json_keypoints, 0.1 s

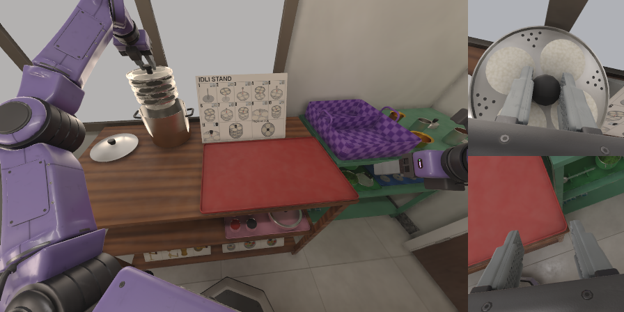R 491 -287 979, 56 12 -82, 20 -98 0, 54. L 662 526 1110, 56 26 -79, 42 -91 0, 30. Base. Head 17 45. Camera 130 26 1284, 67 21 -71, 29 -96 0
{"right": {"points": [423.7, -300.7, 1077.1, 483.9, -250.7, 978.9, 498.8, -322.7, 979.0]}, "left": {"points": [595.3, 495.1, 1205.0, 672.6, 503.8, 1110.3, 651.4, 549.0, 1110.3]}, "base": [0.0, 0.0, 0.000], "head": [0.296, 0.785]}

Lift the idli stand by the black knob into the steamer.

{"right": {"points": [421.8, -302.2, 1077.3, 482.1, -252.0, 979.4, 497.1, -324.0, 979.4]}, "left": {"points": [591.5, 492.8, 1188.4, 667.1, 506.2, 1094.1, 650.1, 542.4, 1094.1]}}
